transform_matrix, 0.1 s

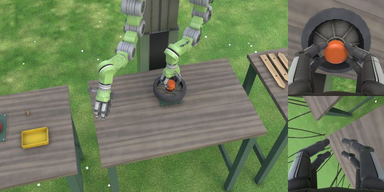R 556 -475 188, 40 -24 -88, -77 43 -47, 28, tips 18 -22 147, 18 22 147, -18 21 147, -18 -22 147. L 373 -48 120, 1 0 -100, 25 -97 0, 36, tips 19 25 146, 18 -27 146, -18 -29 146, -18 28 146. Base. Camera 1602 -488 1593, -62 14 -77, 23 97 0
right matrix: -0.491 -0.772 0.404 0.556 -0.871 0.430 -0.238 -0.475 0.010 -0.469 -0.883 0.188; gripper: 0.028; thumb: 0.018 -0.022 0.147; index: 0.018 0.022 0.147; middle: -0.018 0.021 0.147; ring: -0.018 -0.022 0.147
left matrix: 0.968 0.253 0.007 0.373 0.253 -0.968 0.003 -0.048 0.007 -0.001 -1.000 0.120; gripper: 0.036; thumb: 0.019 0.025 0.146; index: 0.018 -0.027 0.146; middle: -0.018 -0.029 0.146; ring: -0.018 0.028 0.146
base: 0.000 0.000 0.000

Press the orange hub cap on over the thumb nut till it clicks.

right matrix: -0.492 -0.771 0.404 0.556 -0.871 0.430 -0.238 -0.474 0.010 -0.469 -0.883 0.188; ring: -0.018 -0.023 0.147
left matrix: 0.965 0.253 0.074 0.374 0.251 -0.968 0.027 -0.048 0.078 -0.008 -0.997 0.108; gripper: 0.021; thumb: 0.018 0.004 0.138; index: 0.018 0.005 0.132; middle: -0.018 0.004 0.133; ring: -0.018 -0.006 0.133
